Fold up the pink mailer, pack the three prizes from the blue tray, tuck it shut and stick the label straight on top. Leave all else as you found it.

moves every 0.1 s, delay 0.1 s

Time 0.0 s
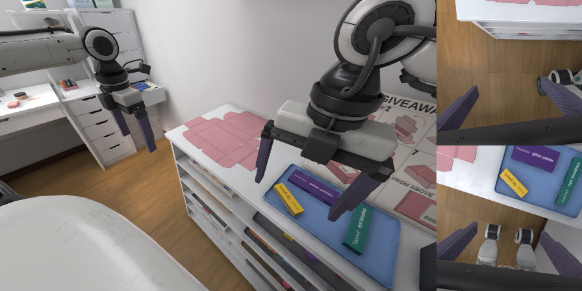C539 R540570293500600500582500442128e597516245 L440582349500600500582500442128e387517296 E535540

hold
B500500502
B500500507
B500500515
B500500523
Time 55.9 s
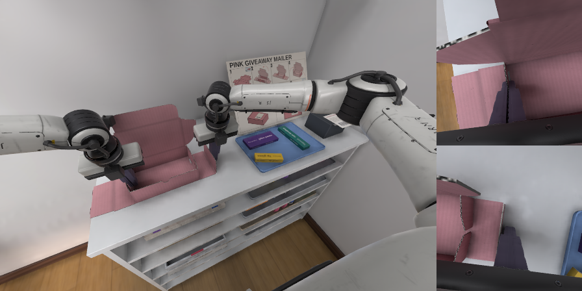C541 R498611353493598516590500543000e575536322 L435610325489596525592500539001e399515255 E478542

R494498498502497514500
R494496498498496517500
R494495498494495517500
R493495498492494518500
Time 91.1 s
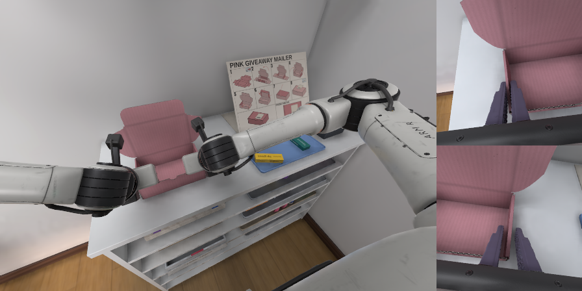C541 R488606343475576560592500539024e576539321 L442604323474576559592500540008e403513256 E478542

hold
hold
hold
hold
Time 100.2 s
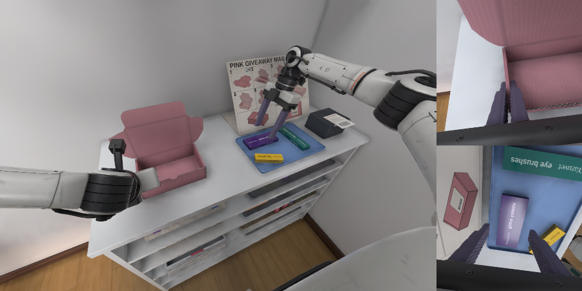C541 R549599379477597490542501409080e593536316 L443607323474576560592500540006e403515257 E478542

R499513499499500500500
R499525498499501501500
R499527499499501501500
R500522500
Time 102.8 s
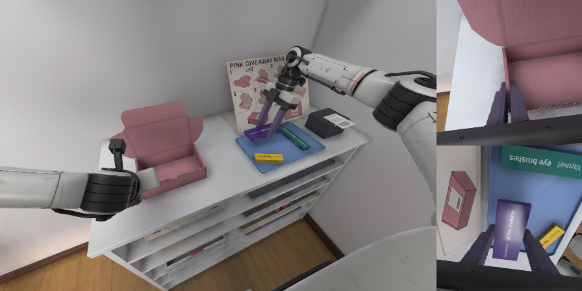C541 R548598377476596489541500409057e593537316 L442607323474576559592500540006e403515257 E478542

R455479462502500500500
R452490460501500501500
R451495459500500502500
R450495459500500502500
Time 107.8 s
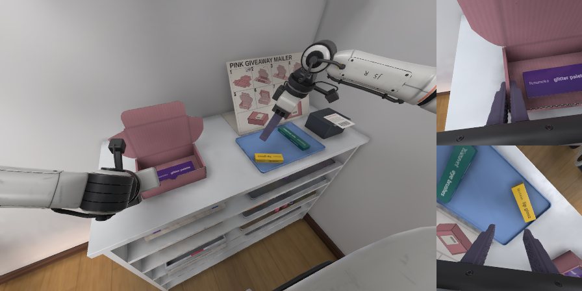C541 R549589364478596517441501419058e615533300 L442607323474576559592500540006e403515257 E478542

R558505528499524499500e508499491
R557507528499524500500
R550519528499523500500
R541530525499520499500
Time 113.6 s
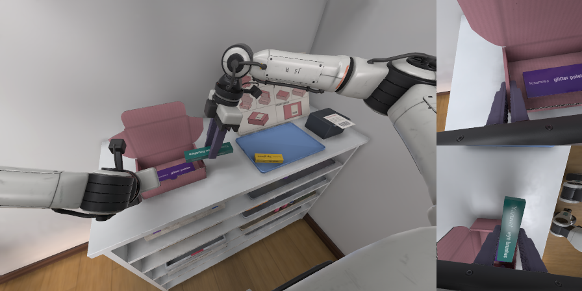C541 R494589338475597495532503405035e582529319 L443607323474576559592500540006e403515258 E478542

R446505488500495501500
R451509490500495501500
R469522496
R489534502
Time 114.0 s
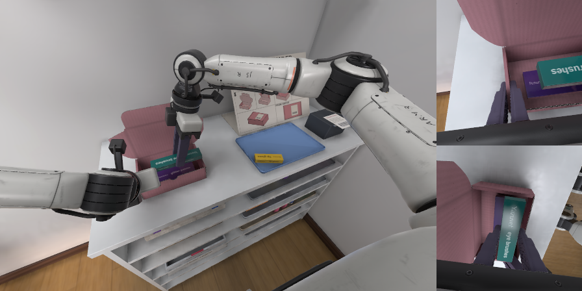C541 R470592332475597492540503409035e561530322 L443607323474576559592500540006e403515258 E478542

R500536504
R501529504501500500510
R500516502501500500509
hold
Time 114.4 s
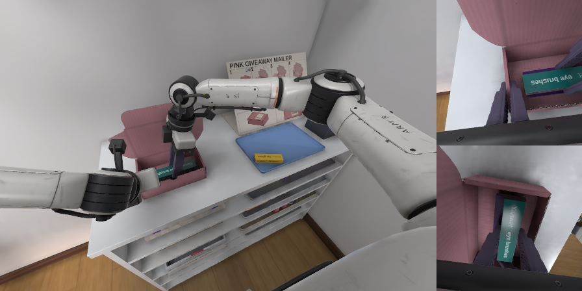C541 R467606333475596493541504409035e558537323 L442607323474576559592500540006e403515257 E478542

R501501500
hold
hold
hold
R501479500
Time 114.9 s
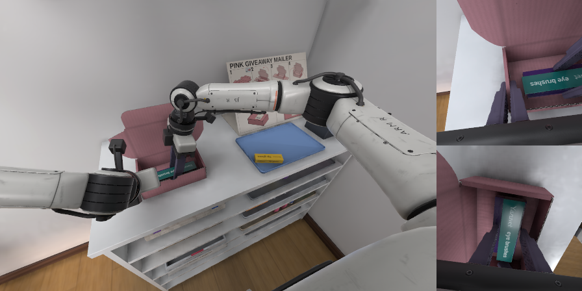C541 R468607333474596494541505409044e558537323 L443607323474576559592500540006e403515258 E478542

R504460500
R519459504499502500500e517478499
R537471508499504499500
R552482513499505500500
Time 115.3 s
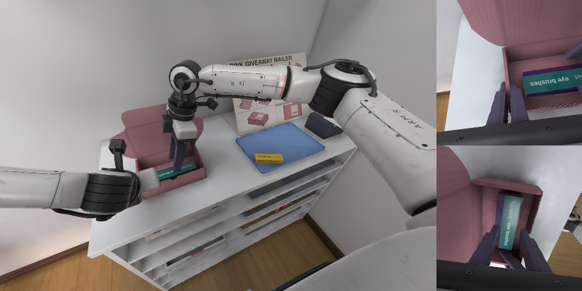C541 R471594333474596494540504408044e562531322 L443607324474576559592500540006e403515258 E478542

R561490516499505500500
R565495516499507499500
R565497515499509499500
R565501514498511499500
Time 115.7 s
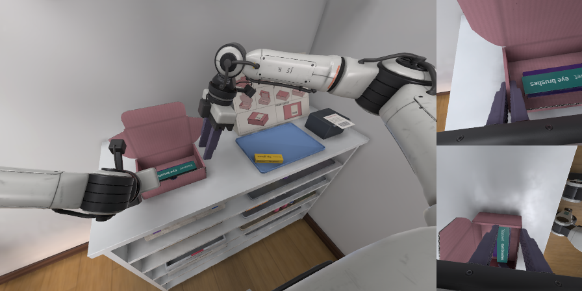C541 R496588339474596495531504405044e585530319 L442608323474576559592500540006e403515257 E478542

R566505513498513499500e550503474
R566507513498515499500
R564509514498516499500
R557522517498514499500
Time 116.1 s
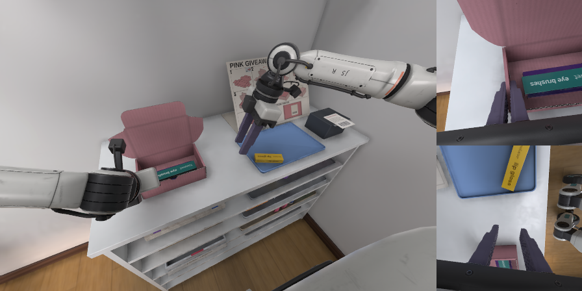C541 R525589345473596499512502401044e607531308 L443607323474576559592500540006e403515257 E478542

R546532518498510499500
R527524512499505499500
R509509505
hold
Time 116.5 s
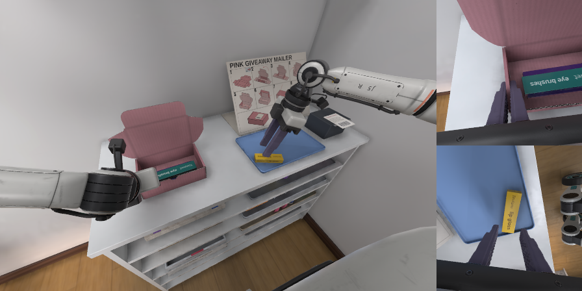C541 R544599351473596500497499400044e616536299 L442607323474576559592500540006e403515257 E478542

hold
hold
hold
R499499500
hold
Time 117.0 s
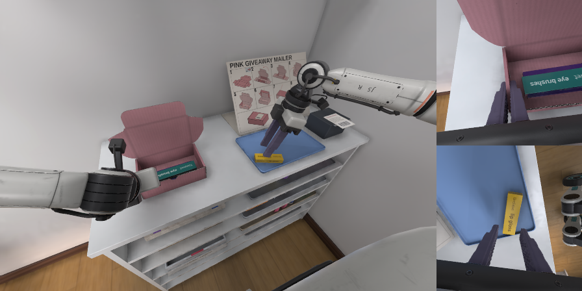C541 R545599352474597501497500400044e616536300 L443607323474576559592500540006e403515257 E478542

hold
hold
R500512500
R500523500500501500500
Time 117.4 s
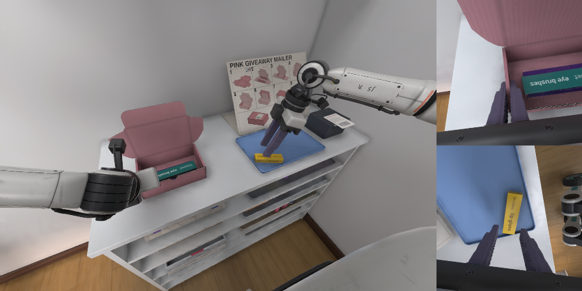C541 R544600352474597501497500400044e616536300 L443607323474576559592500540006e403515257 E478542

R500525500
R500521500
R500513500
hold
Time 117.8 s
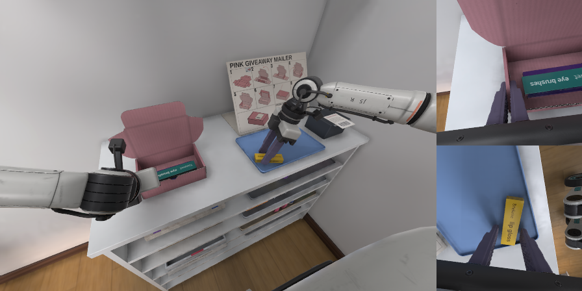C541 R544609352474597501496500400044e616538300 L443607323474576559592500540006e403515257 E478542

hold
R500500500500500500481
hold
hold
hold
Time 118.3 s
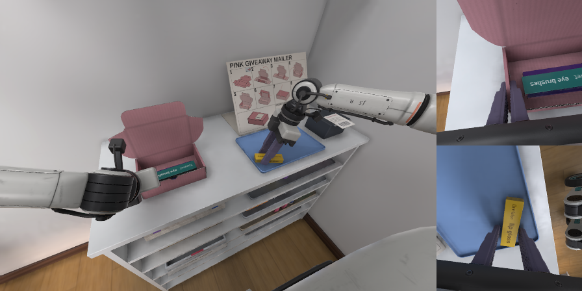C541 R544610352474597501496500400030e616538300 L443607323474576559592500540006e403515257 E478542

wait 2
R500498501500500500495
R500489501
R500479500
R500475500e500491499
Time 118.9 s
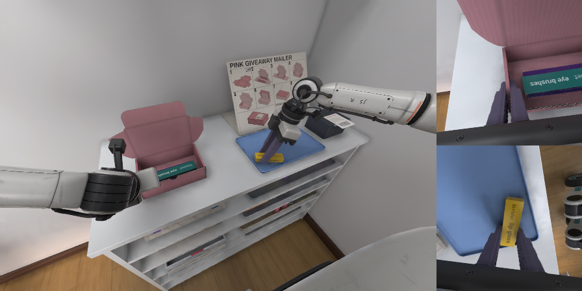C541 R545608352474597501496500400029e616538300 L443607323474576559592500540006e403515257 E478542

R500476500
R500486500
hold
R500500501
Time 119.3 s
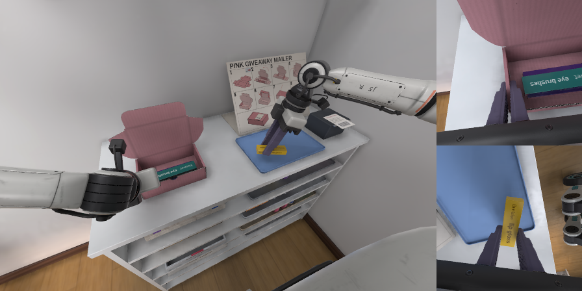C541 R545599352474597501496500400029e617535299 L443607323474576559592500540006e403515258 E478542

hold
R496498498500499500500
R478487488501494500500
R457476479501488500500
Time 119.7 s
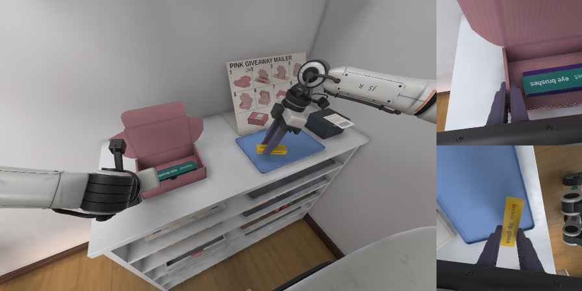C541 R544598351474597501496500400029e616535300 L442607323474576559592500540006e403515257 E478542

R442479480501483500500
R435488485501481500500e459489530
R433494487502481501500
R433495488502484501500
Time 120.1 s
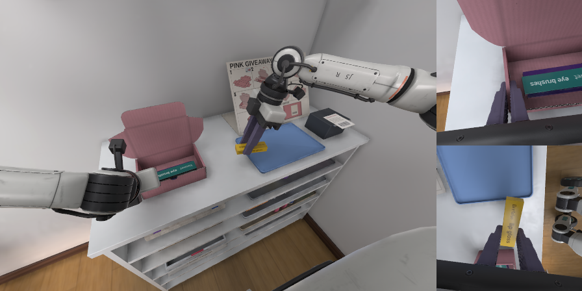C541 R521590343475597496519501402029e604531310 L443607323474576559592500540006e403515257 E478542

R435498487501488501500
R438500486501493501500
R442501486501496501500
R444501486e454494508
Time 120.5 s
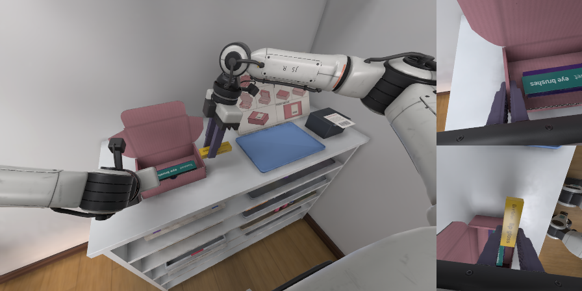C541 R490589336475597493538503408029e576529321 L443607323474576559592500540006e403515257 E478542

R445502486500499501500
R447504487
R459515491501499501500
R472525497
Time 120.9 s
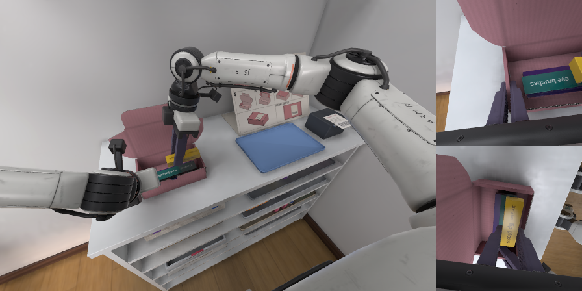C541 R469590331475597493540503408029e559528322 L443607323474576559592500540006e403515258 E478542

R487529501
R496526503500500501510 L499503500499500500515
R500516502500500500509
R501506501
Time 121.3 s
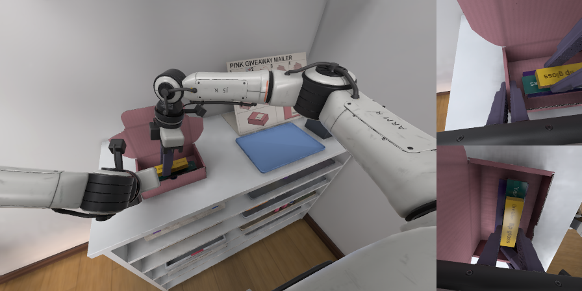C541 R461601330475596493541504409029e552534322 L443607323474576559592500540006e403515257 E478542

hold
hold
hold
hold
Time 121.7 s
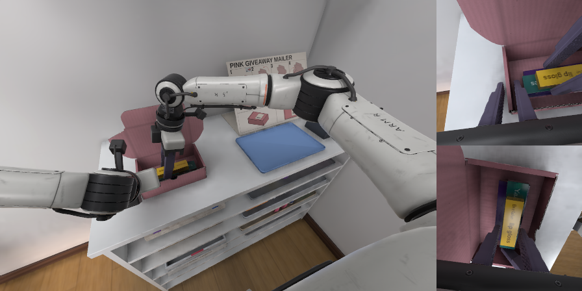C541 R461603331475597493540504409038e552534322 L442608323474577559592501540021e403515257 E478542

L500499501
hold
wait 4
R501501500
hold
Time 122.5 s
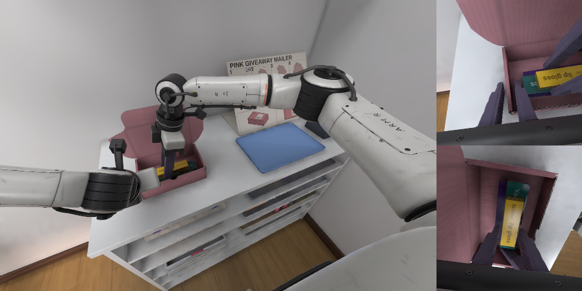C541 R462603331475597493540504409038e552534322 L442608323474577559592501540021e403515257 E478542

hold
hold
R502480500 L501474496500498499500
R507460501501499500497 L502450493499495497514e497468482
R521453508504495498500 L500450493497487491500e497470481
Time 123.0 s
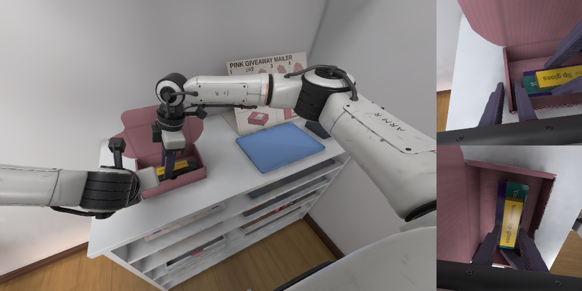C541 R462600330475597493540504409038e553533322 L443604323474577558591500541021e403512256 E478542

R535458517505492496500 L496466497494478486500
R543461524506490495500 L494476501493474483500
R547463526507489494500 L495480501494473483500
R545463530506491493500 L495481500494473483500
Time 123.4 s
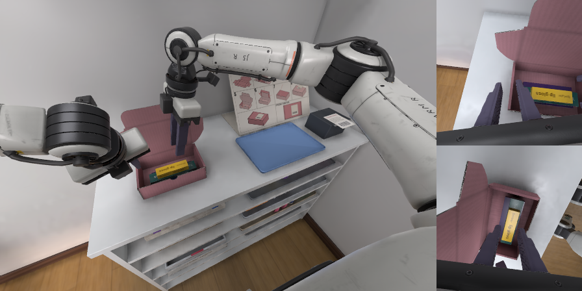C541 R475580337479598498550509414035e562523321 L441587321474585545575488565035e401504250 E478542

R537466534505496492500 L496482500494475483500
R517479533501504491500 L497486501495480486500
R498492530498510491500 L497489500496484490500
R488498529497513492500 L497491501497486492500
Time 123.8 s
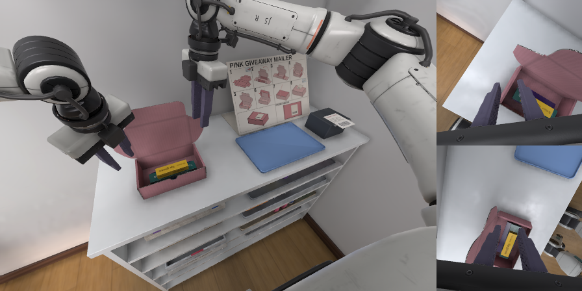C541 R490567351490599503555509417035e564516320 L440579321482594529542480588035e399504249 E478542

R488498527497514493500 L497490501497487492500
R492499517499509495500 L498486501496482489500
L497483503495476486500
L495482508494473485500e504499504
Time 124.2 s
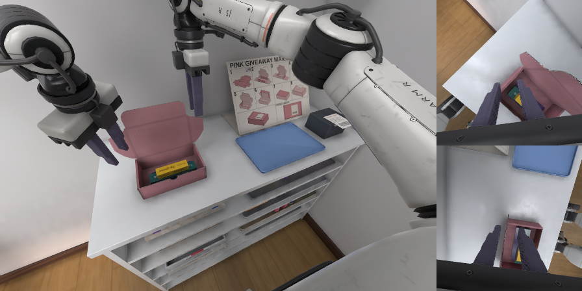C541 R486566361500600499541499409035e545515317 L439574322490597521517481597035e399505249 E478542

R500501501 L493483514493473487500
L490489521492478493500
L490496525493483499500
L489498527493485502500
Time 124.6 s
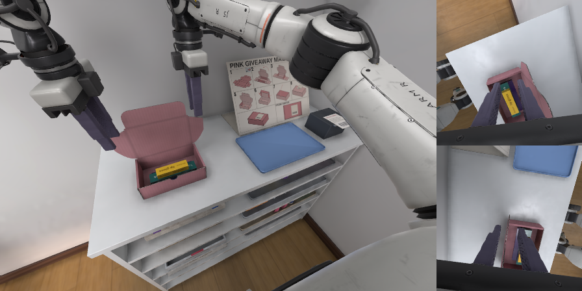C541 R486566361500600500541500409035e545515317 L436567328503600509477492597035e404505253 E478542

L489498526494487502500
L493499517496492502500
hold
hold
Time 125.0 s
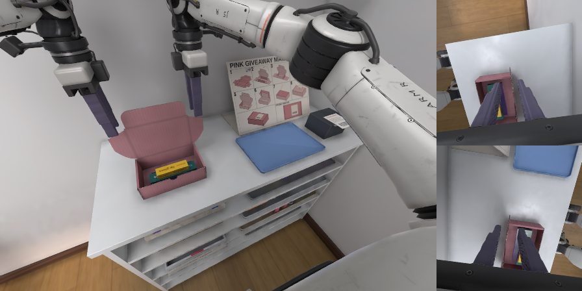C541 R486566361500600500541500409035e545515317 L432567337500600499459501591035e418509265 E478542

hold
hold
hold
R499511500499501500495 L499510501501500500495
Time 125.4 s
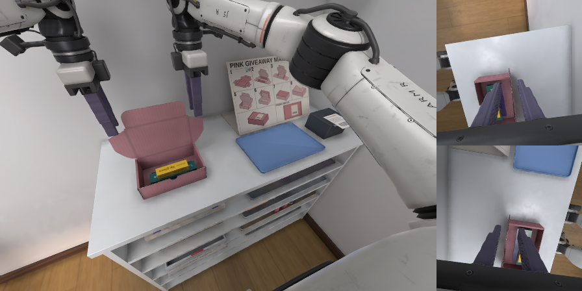C541 R486566361500600500541500409035e545515317 L432567337500600499459500591035e418509265 E478542

R499522500 L498521501
R499526501 L498525501
R500521501 L500521500
R500512500500500500469 L500512500
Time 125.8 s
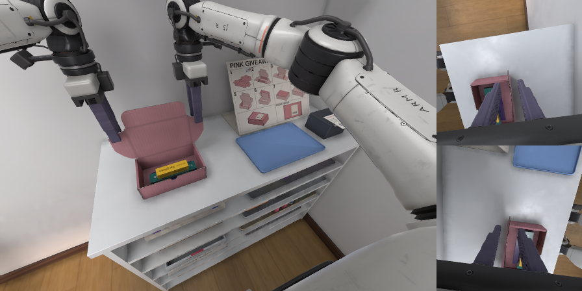C541 R485575361500600499540499408030e546520319 L431575338500600500459500591030e415512264 E478542

L500504500500501500470
hold
hold
R500500500 L500500500
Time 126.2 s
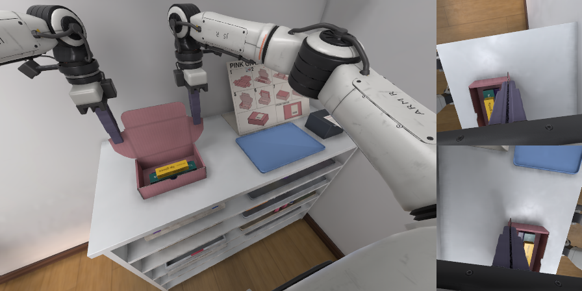C541 R485577361500600499540499408001e546520319 L431577338500600500460500592001e415513265 E478542

R500500500500502500500 L500500500500498500500
R501500498500510500500 L501500498500490500500
R502500496500519500500 L502500496500481500500
R501500494500526500500 L504500495500474500500
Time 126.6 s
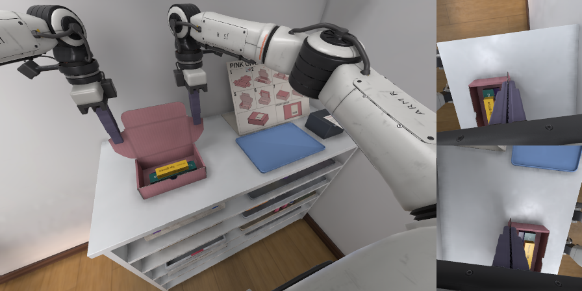C541 R486577361500600500534499406001e547520319 L431577337500600500454500589001e415513264 E478542

R501500493500530500500e507493499 L504500495501469500500
R500500493500532500500e506494499 L505500496501468500500
R499500493500533500500 L506500496500468500500e502492497
R498500493500532500500 L507500497500468500500e503492498
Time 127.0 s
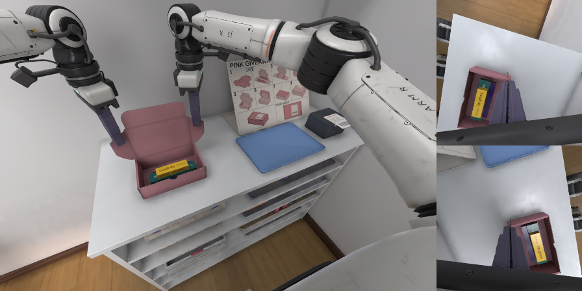C541 R486576358500600500492500400001e549518319 L433577335500600500421499561001e413511263 E478542

R498500493500532500500 L507500497500468499500e502494499
R496500493499532500500 L507500498500467499500
R496500494499533500500 L508500499500467500500
R495500494500533500500 L508500500500468500500
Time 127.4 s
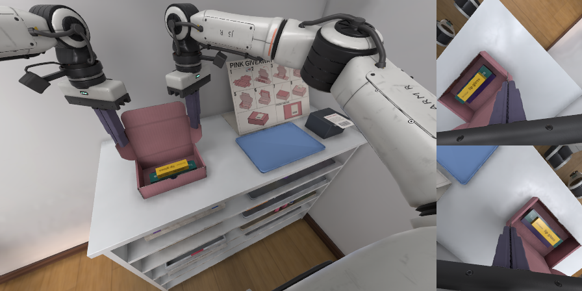C541 R485576355500600500446500416001e550517319 L436577334500600500401500517001e414508262 E478542

R495500495500531500500 L508500501500469500500
R495501495501528501500 L507500500502472500500
R496501494503524502500 L506501499504476501500
R498503492507519504500 L506502497508480503500
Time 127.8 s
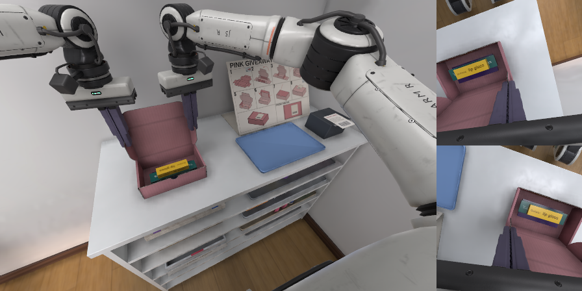C541 R483576353500600501414500449001e550516319 L439577334499600501404500471001e416506262 E478542

R500504491511515506500 L506504494512485504500
R503506489514508508500 L506506490516492506500
R505508488517503508500 L506507488518497507500
R506509487519501508500 L506509488519500509500e499473477
